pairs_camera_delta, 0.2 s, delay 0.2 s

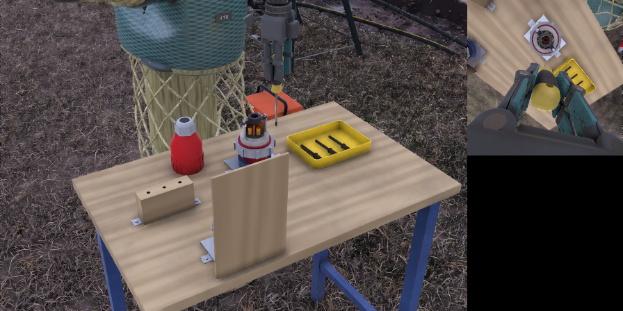R 110 -219 1453, 3 84 55, 51 -48 71, 31. Base. Camera 913, -2 -84 -54

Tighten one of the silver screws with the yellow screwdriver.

position x=-27 y=-41 z=+9 rotation rx=-0.6 ry=-15.9 rz=-10.6 grip=-9 | base forward=+0 left=+0 turn_left=+0.0
